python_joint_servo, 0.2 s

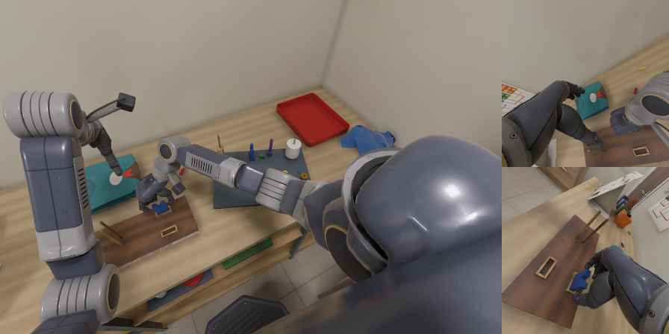R joints 8 44 -47 54 62 -67 -61, 541 9 77, 0 0 -100, 15 99 0, 37, tips 14 11 124, 15 82 125, 6 45 70, -10 42 61, -22 40 55. L joints -14 51 -13 87 -5 -103 23, 571 34 324, 0 0 -100, -100 0 0, 96, tips 15 12 123, 21 -106 124, 4 -106 125, -13 -107 122, -28 -104 102. Torso joints 686. Base. Camera 95 -43 739, 49 -34 -80, -57 -82 0
right.servo_j([0.144, 0.768, -0.812, 0.938, 1.081, -1.172, -1.069])
right.gripper.move(0.037)
right.move_thumb(0.014, 0.011, 0.124)
right.move_index(0.015, 0.082, 0.125)
right.move_middle(0.006, 0.045, 0.070)
right.move_ring(-0.010, 0.042, 0.061)
right.move_little(-0.022, 0.040, 0.055)
left.servo_j([-0.252, 0.889, -0.223, 1.517, -0.094, -1.800, 0.397])
left.gripper.move(0.096)
left.move_thumb(0.015, 0.012, 0.123)
left.move_index(0.021, -0.106, 0.124)
left.move_middle(0.004, -0.106, 0.125)
left.move_ring(-0.013, -0.107, 0.122)
left.move_little(-0.028, -0.104, 0.102)
torso.move(0.686)
base.move(0.000, 0.000, 0.000)

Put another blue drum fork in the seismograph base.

right.gripper.move(0.038)
right.move_thumb(0.015, 0.010, 0.124)
right.move_index(0.015, 0.083, 0.125)
right.move_middle(0.006, 0.044, 0.073)
right.move_ring(-0.010, 0.040, 0.064)
right.move_little(-0.021, 0.040, 0.059)
